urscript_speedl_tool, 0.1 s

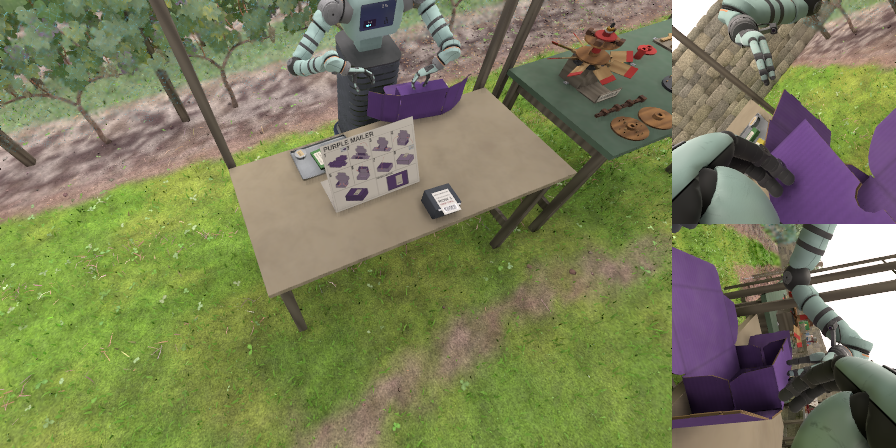R 112 992 1404, 45 79 -42, 87 -29 39, 64, tips 13 1 105, 17 78 106, 3 78 105. L 377 1004 1412, -11 99 -4, 96 12 25, 44, tips 20 -10 104, 18 -67 106, 3 -67 105. Base. Camera 1964, -3 85 53, 100 3 0

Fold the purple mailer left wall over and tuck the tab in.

speedl(in_tool([-0.006, -0.115, 0.164, -0.68, -0.54, -0.31]), a=5) # right
rq_move(52) # right
set_thumb([0.000, 0.000, 0.000]) # right
set_index([0.000, 0.000, 0.000]) # right
set_middle([0.000, 0.000, 0.000]) # right
speedl(in_tool([0.000, 0.000, 0.000, 0.00, 0.00, 0.00]), a=5) # left
rq_move(108) # left
set_thumb([-0.012, 0.001, 0.002]) # left
set_index([0.000, 0.000, 0.000]) # left
set_middle([0.000, 0.000, 0.000]) # left
set_base([0.000, 0.000, 0.00])
